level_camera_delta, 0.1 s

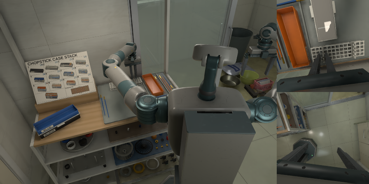R 650 673 989, 0 100 0, 100 0 -8, 128. L -99 877 1338, 0 100 -1, -97 0 -24, 20. Base. Camera 951, -4 61 79, 100 7 0

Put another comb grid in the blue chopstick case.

R499499499500500500500 L501503502502501500500 B500500500
